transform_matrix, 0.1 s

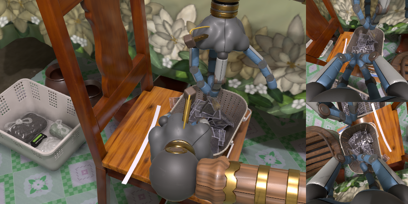R 523 -87 651, -5 23 -97, 41 -88 -23, 22, tips 0 -14 180, 15 1 180, 0 27 179, -140 0 160. L 542 52 617, 26 -79 -56, -62 -58 53, 5, tips 0 12 178, 11 -1 179, 0 -13 179, -11 -1 179. Camera 339 608 1263, 33 -65 -68, -90 -44 -1
right matrix: 0.910 0.412 -0.050 0.523 0.411 -0.882 0.229 -0.087 0.050 -0.228 -0.972 0.651; gripper: 0.022; thumb: 0.000 -0.014 0.180; index: 0.015 0.001 0.180; middle: 0.000 0.027 0.179; ring: -0.140 0.000 0.160
left matrix: 0.742 -0.620 0.256 0.542 -0.213 -0.580 -0.786 0.052 0.636 0.528 -0.563 0.617; gripper: 0.005; thumb: 0.000 0.012 0.178; index: 0.011 -0.001 0.179; middle: 0.000 -0.013 0.179; ring: -0.011 -0.001 0.179

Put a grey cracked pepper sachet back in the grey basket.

right matrix: 0.871 0.484 -0.081 0.524 0.486 -0.830 0.274 -0.089 0.065 -0.278 -0.958 0.650; gripper: 0.020; thumb: 0.000 -0.012 0.179; index: 0.012 0.000 0.178; ring: -0.140 0.000 0.161
left matrix: 0.757 -0.596 0.268 0.530 -0.177 -0.583 -0.793 0.041 0.629 0.553 -0.547 0.622; gripper: 0.000; thumb: 0.000 0.009 0.177; index: 0.007 -0.002 0.177; middle: -0.001 -0.009 0.176; ring: -0.006 0.000 0.176
